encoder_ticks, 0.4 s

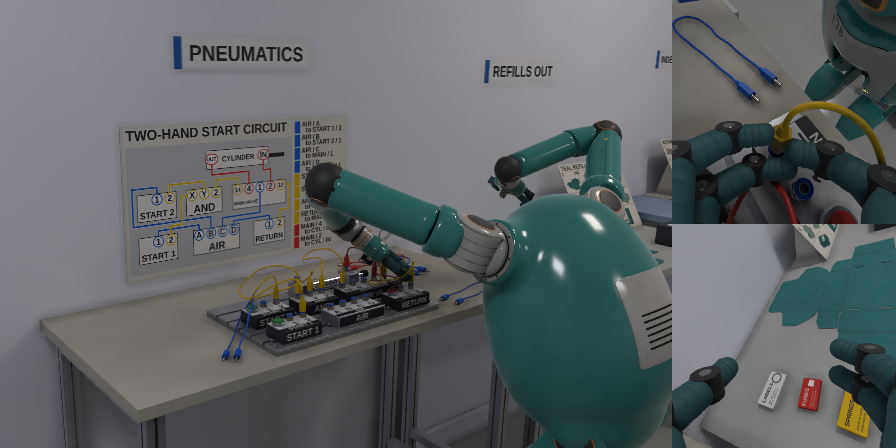R joints 158 87 -121 139 63 -113 -121, 454 -388 1075, 49 -75 -45, -87 -35 -35, 71, tips 0 -45 144, 12 43 145, -12 43 145. L joints 132 71 -119 106 -16 64 170, 379 99 925, -52 -58 -63, -79 60 10, 0, tips 0 9 130, 12 -14 133, -12 2 127. Torso joints 392. Base. Camera -859 1369 1489, 75 -62 -24, -63 -77 2
3849,3034,672,3632,2769,768,676,71,0,-45,144,12,43,145,-12,43,145,3550,2854,699,3258,1867,2781,3978,0,0,9,130,12,-14,133,-12,2,127,392,0,0,2048

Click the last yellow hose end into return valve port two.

3849,3034,672,3630,2769,768,674,71,0,-44,144,12,43,146,-12,44,146,3532,2842,696,3252,1863,2772,3969,0,0,-11,114,12,8,120,-12,11,121,392,0,0,2048
